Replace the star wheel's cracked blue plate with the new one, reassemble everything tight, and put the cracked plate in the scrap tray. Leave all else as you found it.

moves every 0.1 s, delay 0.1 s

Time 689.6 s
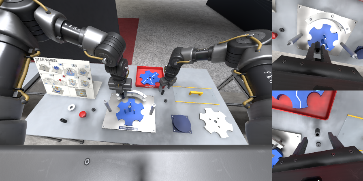C554 R556645358499600500594501535071e597542326 L484615324499600500600501492021e430519327 E500554

R499501500 L520530501
L509526501
L503519500
L500512499
L499507500
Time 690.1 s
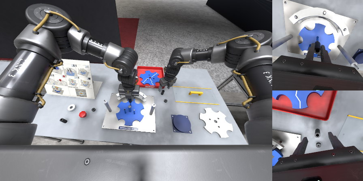C554 R556645358500600500594500535071e597543326 L491627324499600500600501492021e438529330 E500554

hold
L500501500
hold
hold
R500501500500500499470 L500501500
R500503500 L500502500
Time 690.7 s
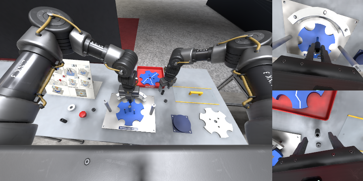C554 R556645358500600500594500535071e597543327 L491628324499600500600501492021e438530330 E500554

R500505499 L500504500
R500506499 L499505500
R500506500 L500505500
R499506500 L500505500
R499505500 L500505500
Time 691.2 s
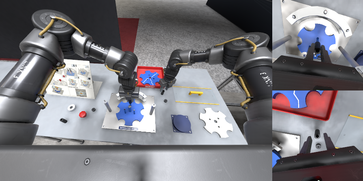C554 R556648358500600500594500535041e596545327 L490630324499600500600501492021e438531330 E500554

R500505499 L500506500
R500505500 L500506500
R500506500 L500506500
R500506500 L500506500
R500505499 L500506500
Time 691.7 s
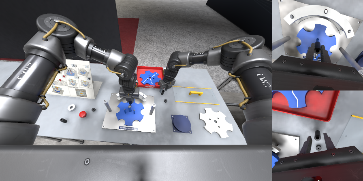C554 R556651358500600500594500535041e596547327 L490633324499600500600501492021e438534331 E500554

R500505500 L500505500
R500505500 L500505499
R500505500 L500506499
R500505500 L500506500
R500506500 L500505500
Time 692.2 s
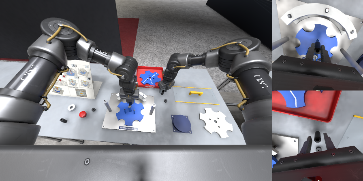C554 R556653358500600500594500535041e595549327 L490636324499600500600501492021e439537331 E500554

R500506499 L500505500
R500504499 L500506499
R500502500 L500506499
L500506500
L500506500
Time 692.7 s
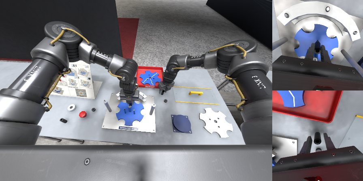C554 R556655358500600500594500535041e595550327 L490639324499600500600501492021e439539331 E500554

L500506500
L500505500
L500505500
L500505499
L500506499
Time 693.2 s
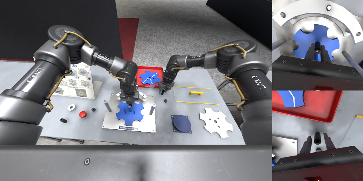C554 R556655358500600500594500535041e595550327 L490642324499600500600501492021e439541331 E500554

L500506500
L500506500
L500506500
L500504500
hold
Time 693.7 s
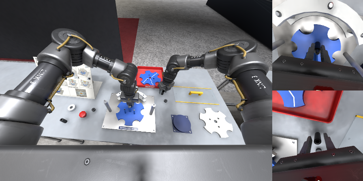C554 R556655358500600500594500535041e595550327 L490645324499600500600501492021e440544332 E500554

hold
R500499500500500500460 L500500499500499500519
hold
hold
hold
hold
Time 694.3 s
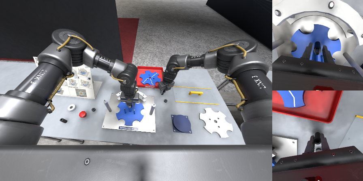C554 R556655358500600500594500535020e595550327 L491645324500600500600501493040e440544332 E500554

hold
L499499500
R500495500 L500494500e500491500
R499487499 L500487500
R498474498 L500476500
R496464495 L500468499
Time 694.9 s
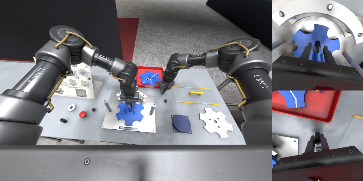C554 R555650358500600500594500535020e596547327 L490641324500600500600501493040e439539331 E500554

R488456490 L498462500
R480455484 L495460500500501500500
R472460477 L485459502500502499500
R466467472e487475501 L473461503499503500500
R461475469e481479503 L460467503499504500500
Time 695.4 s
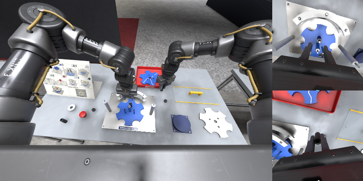C554 R545630349500600501594500535020e594533327 L485621325500600500600500490040e430524329 E500554

R459480467 L451475503500505500500
R458486466 L445484501500506500500e446484485
R457489465 L442490500500506500500e444490482
R457492465 L442495498499506500500e444494479
R456495465 L442498496499506501500e445501478
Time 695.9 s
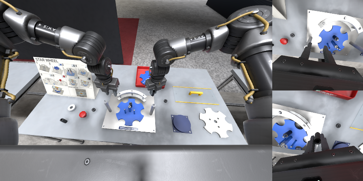C554 R524622332501600500594499535020e578528329 L458612325501600500598499481040e402516320 E500554

R457497465 L442500494500506501500e446503475
R458499465 L442501492500505500500e446504470
R460501466 L443503490500505500500
R463503469 L443504488500506501500
R470505475 L444504486500506501500
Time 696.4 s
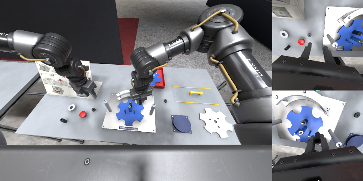C554 R503622315501600500594499535020e556528330 L428613321500600500596500471040e375520304 E500554

R479508483 L445506484500506501500
R489511491 L446508482500506500500
R497512497 L447510481500506500500e462517451
R501509500500500501500 L449513480500506501500
R501505500 L450517478500506501500
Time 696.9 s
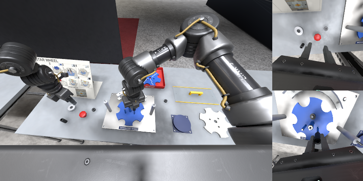C554 R497627310500600500594500535020e549533329 L401618312501600500592500460040e353529280 E500554

L452522477500506501500
L455527476500505500500
L461534478500505500500
L468538482500504501500
L479537488
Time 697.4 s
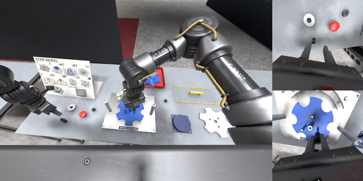C554 R497627310500600500594500535020e549533330 L379633301501600500588499452040e343543258 E500554

Re500499500 L489532493500501501500e498515492
L495524497
L498517498
L499509500
L501505500
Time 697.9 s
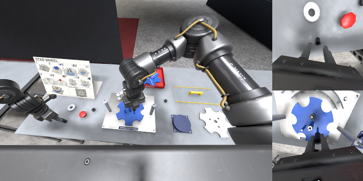C554 R497627310500600500594500535020e549533330 L376644298500600500587500451040e343548256 E500554

R501500500
hold
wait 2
R500501500 L500501500
R499502500 L500503500
R499504499 L500505500
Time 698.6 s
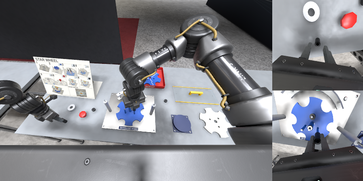C554 R497628310500600500594500535020e549533330 L376645299500600500587500451040e343548257 E500554

R500505499 L500505500500501500500
R500505500 L500505500
R500505500 L501505500
R500506500 L501505501
R501506500 L501505501
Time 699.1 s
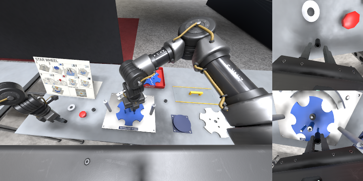C554 R497630310500600500594500535020e548535330 L376648299500600500587500451040e343549258 E500554

R500508499 L500505500
R500507499 L500506500
R500506499 L500506500
R500506499 L500505499e500505498
R500506499 L500504499e501507498
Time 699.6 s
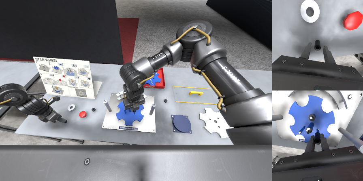C554 R497633310500600500594500535020e548538330 L376651299500600500587500451040e343550259 E500554

R500506499 L500505500
R500506499 L500505500
R500506499 L501505500
R500506499 L501505500
R500506499 L500505500
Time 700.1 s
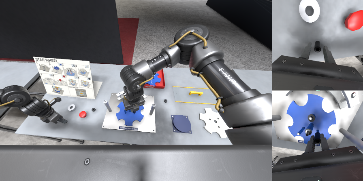C554 R497637310500600500594500535020e547541330 L376654299500600500587500451040e343552260 E500554

R500506499 L500504499
R500506499 L500502500
R500506499
R500506499
R500506499
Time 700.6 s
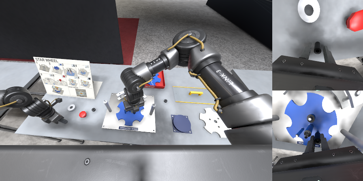C554 R497640310500600500594500535020e547543330 L376655299500600500587500451040e344552260 E500554

R500506499
R500506499
R500506499
R500506499
R500506499
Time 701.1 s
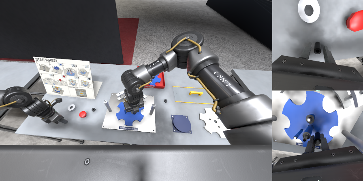C554 R497643310500600500594500535020e547546330 L376655299500600500587500451040e344552260 E500554

R500505499
R500505499
R500505499
hold
hold
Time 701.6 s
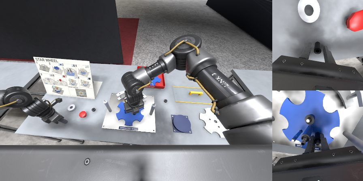C554 R497645310500600500594500535020e547548330 L376655299500600500587500451040e344552260 E500554

R500500500
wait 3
R500500500500500500540 L500500500500500500460
R500500500500500500540
R500500500500500500540
R500500500500500500540
R500500500500500500535
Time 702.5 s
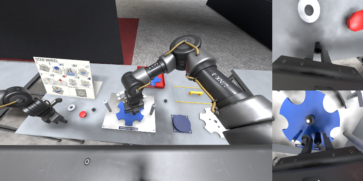C554 R497645310500600500594500535050e547548330 L376655299500600500587500451020e344552260 E500554

hold
hold
hold
R501499499 L501499499
R501495499 L501495499
R500489499 L500488500
